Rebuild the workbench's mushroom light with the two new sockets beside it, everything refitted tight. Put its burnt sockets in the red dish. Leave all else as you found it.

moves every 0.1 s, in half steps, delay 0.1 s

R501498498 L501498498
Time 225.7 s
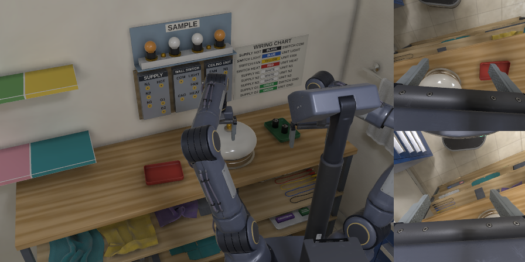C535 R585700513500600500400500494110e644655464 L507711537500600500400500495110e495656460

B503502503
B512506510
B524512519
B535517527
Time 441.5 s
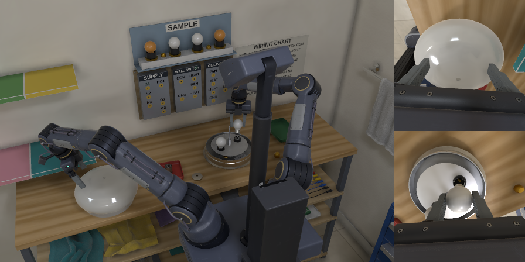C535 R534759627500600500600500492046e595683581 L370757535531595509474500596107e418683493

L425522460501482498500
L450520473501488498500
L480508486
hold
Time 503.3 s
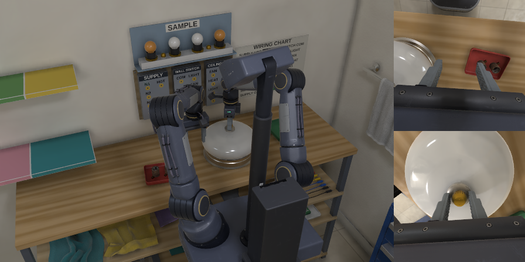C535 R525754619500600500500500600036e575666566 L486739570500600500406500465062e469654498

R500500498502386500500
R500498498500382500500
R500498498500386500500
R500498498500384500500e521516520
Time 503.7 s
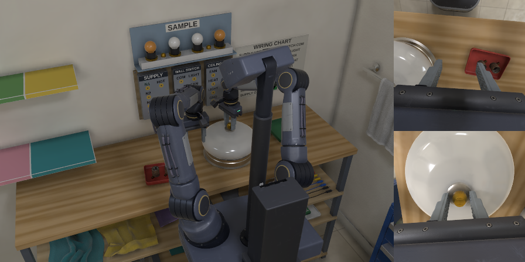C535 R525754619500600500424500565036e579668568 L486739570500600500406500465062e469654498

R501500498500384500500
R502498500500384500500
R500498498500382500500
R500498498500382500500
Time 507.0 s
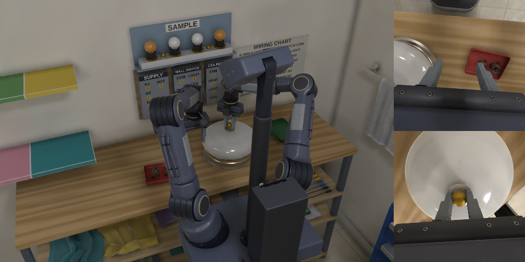C535 R525754619500600500576500435025e591681580 L486739570500600500406500465062e469654498

R501500498500610500500
R501500498500610500500
R501500498500608500500
R500500498500608500500
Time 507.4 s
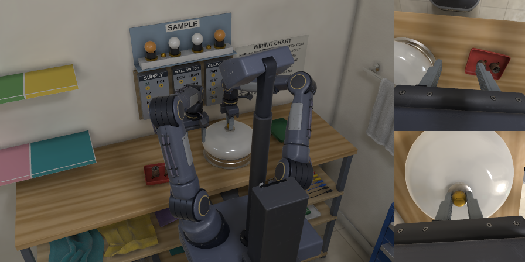C535 R525754619500600500504500400025e588677577 L486739570500600500406500465062e469654498

R500500498500610500500
R500500498500610502500e489488490
R501500498500610502500
R501500498500610500500
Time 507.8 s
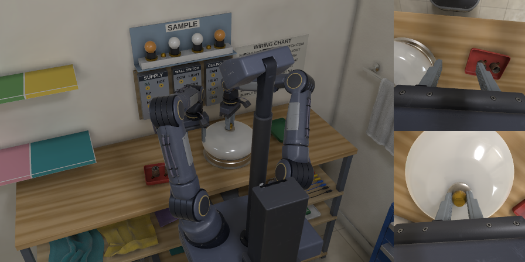C535 R525754619500600500430500428025e585674574 L486739570500600500406500465062e469654498

R501500498500610500500
R501500498500610500500
R500500498500608500500
R500500498500608500500e486492491
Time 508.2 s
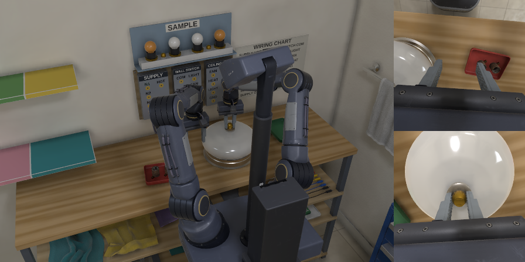C535 R525754619500600500400500503025e581670571 L486739570500600500406500465062e469654498

R500500498500610500500
R501502498500610500500
R501502498500602500500
R501502498500562500500
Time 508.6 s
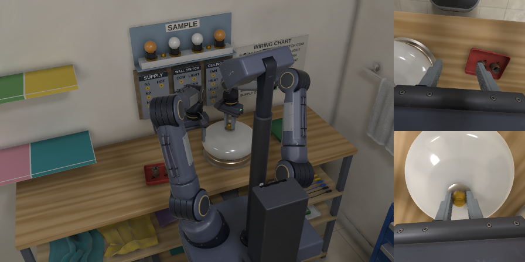C535 R525754619500600500434500575025e578668568 L486739570500600500406500465062e469654498

R501502498500524500500
hold
hold
R501498498500500500500
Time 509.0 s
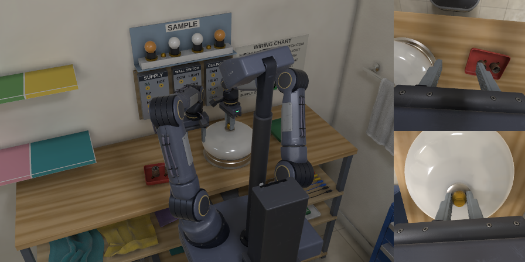C535 R524754619500600500449500586025e577668568 L486739570500600500406500465062e469654498

hold
hold
hold
R500498498500500500517
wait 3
R501498498
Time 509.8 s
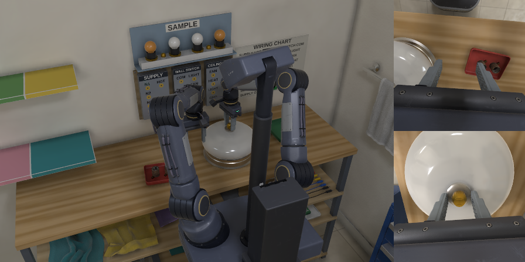C535 R524754619500600500449500586042e577668568 L486739570500600500406500465062e469654498

R501476498
R503448497
R525436492500478500500
R552438486500452500500
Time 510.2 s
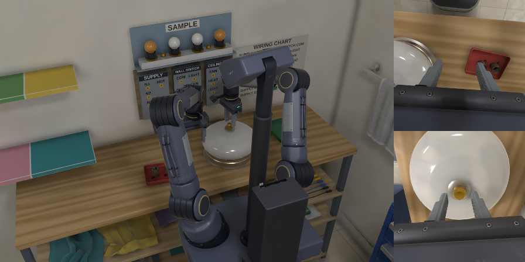C535 R526746618500600500444500583042e580666564 L486739570500600500406500465062e469654498

R580452483500438500500
R596470479500436500500
R600486479500436500500
R602492478500436500500
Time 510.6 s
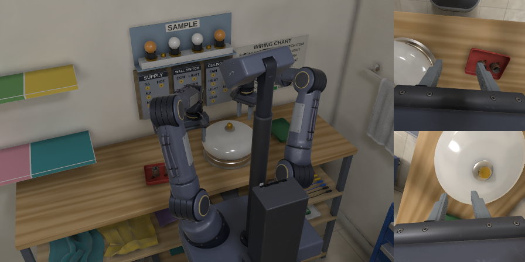C535 R546738615499600500412499548042e593661554 L486739570500600500406500465062e469654498

R602496478500436498500
R604498478500434498500
R600500479500436498500
R600502479500436500500
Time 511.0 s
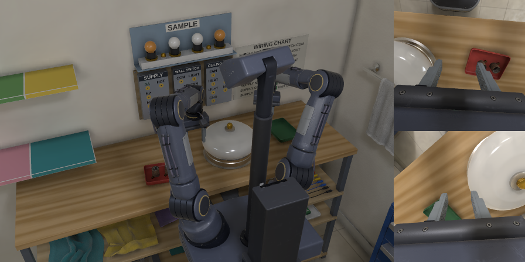C535 R568738610500600500400500502042e602659542 L486739570500600500406500465062e469654498

R591502478500440500500
R578502482500450498500
R549500489500468498500
R515500494500488500500
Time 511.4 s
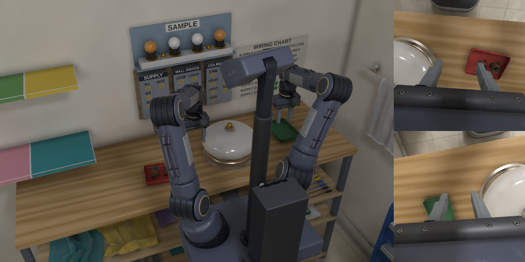C535 R584739607499600500406499466042e604657534 L486739570500600500406500465062e469654498

hold
hold
R500498498
hold
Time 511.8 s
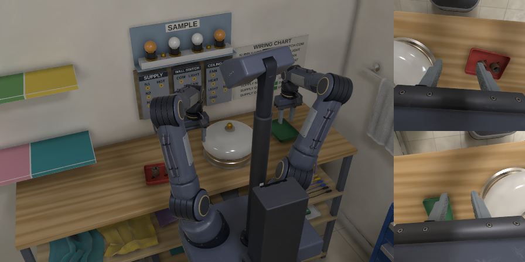C535 R585739607499600500406499465042e604657534 L486739570500600500406500465062e469654498

hold
hold
hold
hold
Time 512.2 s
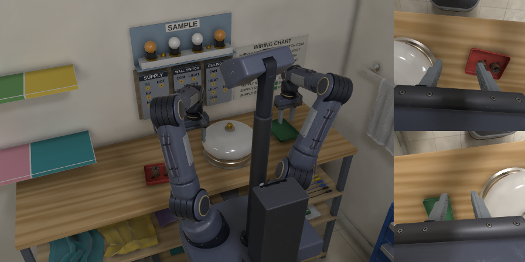C535 R585739607499600500406499465042e604657534 L486739570500600500406500465062e469654498

done
